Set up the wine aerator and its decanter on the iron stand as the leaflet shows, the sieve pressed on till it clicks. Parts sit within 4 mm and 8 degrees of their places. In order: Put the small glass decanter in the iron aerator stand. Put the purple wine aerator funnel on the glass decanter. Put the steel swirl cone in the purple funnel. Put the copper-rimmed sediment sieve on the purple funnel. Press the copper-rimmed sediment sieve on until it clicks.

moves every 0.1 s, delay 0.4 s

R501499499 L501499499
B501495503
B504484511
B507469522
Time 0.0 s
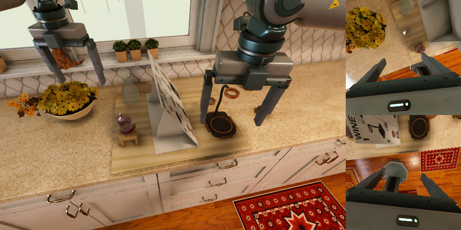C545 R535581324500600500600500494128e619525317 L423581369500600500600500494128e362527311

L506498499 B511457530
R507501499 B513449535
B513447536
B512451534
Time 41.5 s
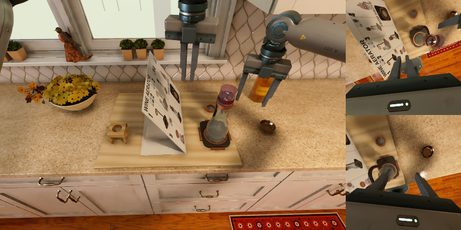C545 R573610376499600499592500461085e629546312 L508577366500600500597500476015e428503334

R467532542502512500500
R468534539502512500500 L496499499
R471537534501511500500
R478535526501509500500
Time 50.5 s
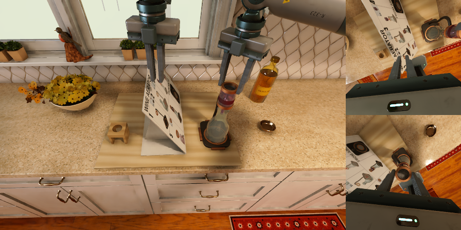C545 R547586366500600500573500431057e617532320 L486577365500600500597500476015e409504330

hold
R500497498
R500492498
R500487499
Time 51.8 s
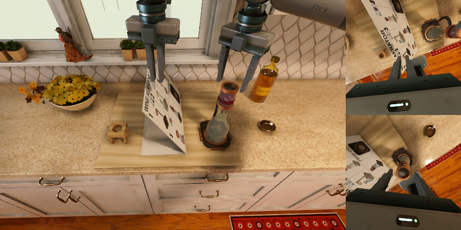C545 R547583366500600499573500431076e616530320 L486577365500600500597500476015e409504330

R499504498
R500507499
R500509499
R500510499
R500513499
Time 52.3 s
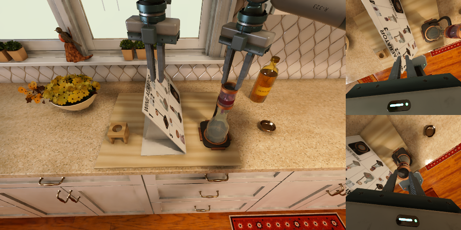C545 R547583366500600499573500431040e616530320 L486577365500600500597500476015e409504330

R500515499
hold
R500511499
R500507499
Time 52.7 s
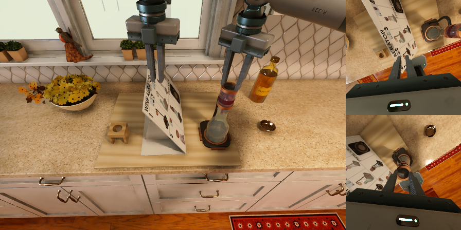C545 R547584367499600500573501431040e617531320 L486577366500600500597500476015e409504331

R500502499
R500497499e498496500
R500495499
hold
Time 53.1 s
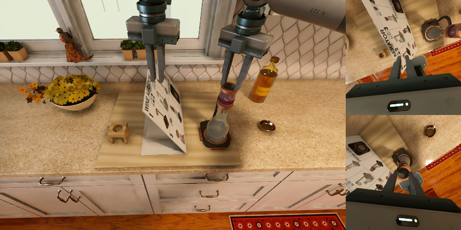C545 R547585367500600500573500431040e617531321 L486577366500600500597500476015e409504331

R499495497500500500536
hold
hold
hold
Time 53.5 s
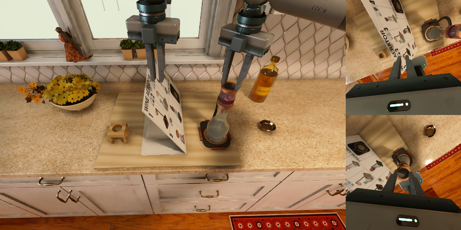C545 R547584367500600499573500431040e616530320 L486577366500600500597500476015e409504330

R500503500
R500509499
R500511499
hold
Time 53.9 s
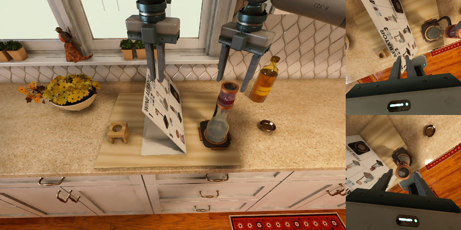C545 R547583366500600499573500431076e616529320 L486577365500600500597500476015e409504330

R499503498
hold
R499500498500500500460
R500499499500500500460
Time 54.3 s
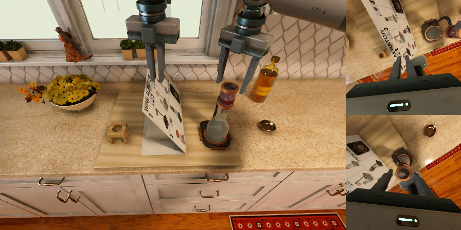C545 R547585366500600499573500431076e617531320 L486577365500600500597500476015e409504330

R500499499500500500460
R500499499501500500490
R499498499501500500490
R499496499500500500490
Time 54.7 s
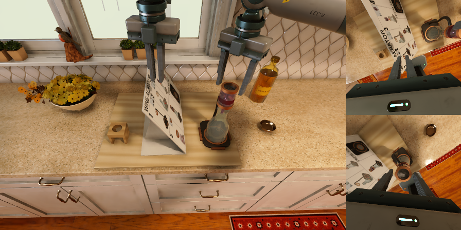C545 R547586366500600499573500431073e617531320 L486577365500600500597500476015e409504330

R499495499
hold
hold
hold
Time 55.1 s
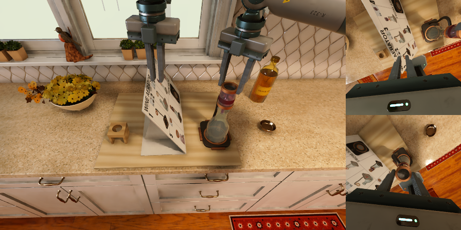C545 R547586366500600500573500431057e617531320 L486577365500600500597500476015e409504330

hold
hold
R500501499
R500504499
hold
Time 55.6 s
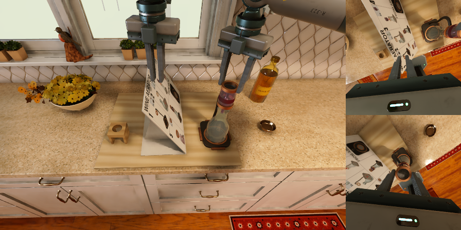C545 R547585366500600499573500431057e617531320 L486577365500600500597500476015e409504330

R499501498500500500533
hold
hold
hold
R500498499
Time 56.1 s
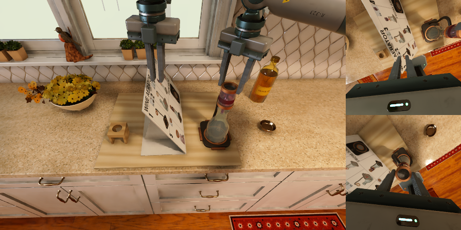C545 R547586367500600499573500431057e617531320 L486577365500600500597500476015e409504330

R500491499
R500482497
R500472488
R501467477
R503472462
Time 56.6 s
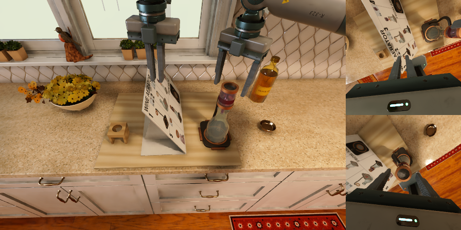C545 R547587366500600499573500431090e617532320 L486577365500600500597500476015e409504330

R504481451e517487483
R505487448
R504490451500500500500
R503492461
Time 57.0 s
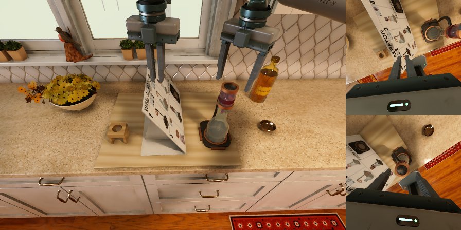C545 R547578363499600499573500431090e617527318 L486577365500600500597500476015e409504330

R502495472
R500497485
R500498493
hold
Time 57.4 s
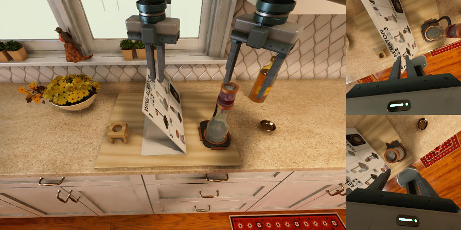C545 R549573346500600500573501431090e624523312 L486577365500600500597500476015e408504331

hold
hold
hold
hold
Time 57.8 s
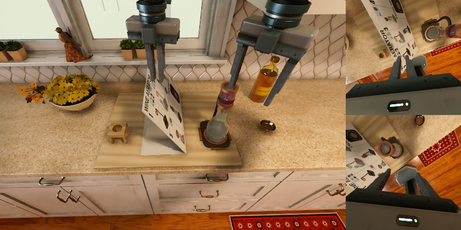C545 R549572339500600500573500431090e626522309 L486577366500600500597500476015e409504331

R498499499
hold
hold
R499499498
hold
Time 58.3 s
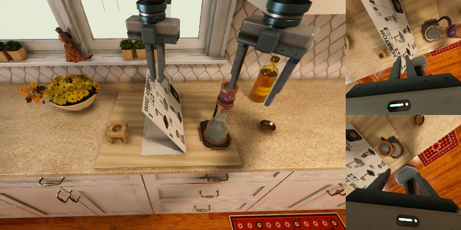C545 R549572339500600500573500431090e627522309 L486577366500600500597500476015e409504330

hold
hold
hold
hold
hold
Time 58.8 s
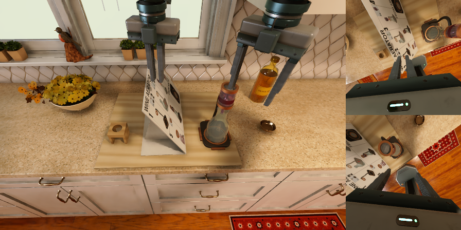C545 R549572339500600500573500431090e626522309 L486577366500600500597500476015e409504330

hold
hold
hold
hold
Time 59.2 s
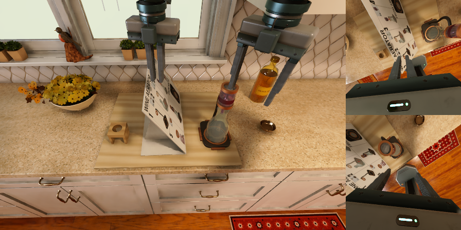C545 R549572339500600500573500431090e626522309 L486577366500600500597500476015e409504330

hold
hold
hold
hold
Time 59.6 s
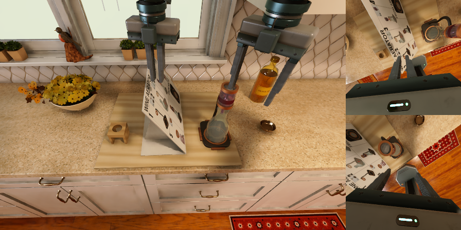C545 R549572339500600500573500431090e626522309 L486577366500600500597500476015e409504330

done
